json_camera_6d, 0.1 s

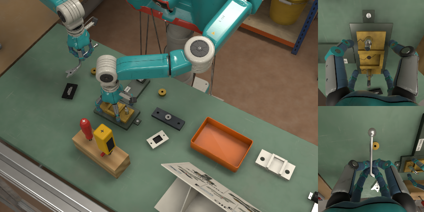R -282 -188 1332, 1 55 84, 11 83 -54, 6, tips 0 -10 122, 10 0 122, 0 10 122, -9 0 122. L -157 2 1295, 2 54 84, 23 81 -53, 99, tips 0 56 123, 56 0 123, 0 -56 123, -56 0 124. Base. Camera 1130, -2 -54 -84
{"right": {"position": [-0.282, -0.188, 1.332], "rotation": [0.994, -0.101, 0.053, 0.113, 0.831, -0.544], "gripper": 0.006, "thumb": [0.000, -0.010, 0.122], "index": [0.010, 0.000, 0.122], "middle": [0.000, 0.010, 0.122], "ring": [-0.009, 0.000, 0.122]}, "left": {"position": [-0.157, 0.002, 1.295], "rotation": [0.972, -0.209, 0.109, 0.234, 0.813, -0.533], "gripper": 0.099, "thumb": [0.000, 0.056, 0.123], "index": [0.056, 0.000, 0.123], "middle": [0.000, -0.056, 0.123], "ring": [-0.056, 0.000, 0.124]}, "base": [0.000, 0.000, 0.000]}

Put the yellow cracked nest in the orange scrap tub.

{"right": {"position": [-0.282, -0.188, 1.331], "rotation": [0.994, -0.100, 0.053, 0.113, 0.831, -0.545], "gripper": 0.000, "thumb": [0.000, 0.004, 0.113], "index": [-0.011, 0.000, 0.108], "middle": [0.000, -0.012, 0.108], "ring": [0.013, 0.000, 0.107]}, "left": {"position": [-0.156, 0.008, 1.303], "rotation": [0.972, -0.209, 0.109, 0.234, 0.813, -0.533], "gripper": 0.076, "thumb": [0.000, 0.042, 0.123], "index": [0.045, 0.000, 0.123], "middle": [0.000, -0.043, 0.123], "ring": [-0.045, 0.000, 0.124]}, "base": [0.000, 0.000, 0.000]}
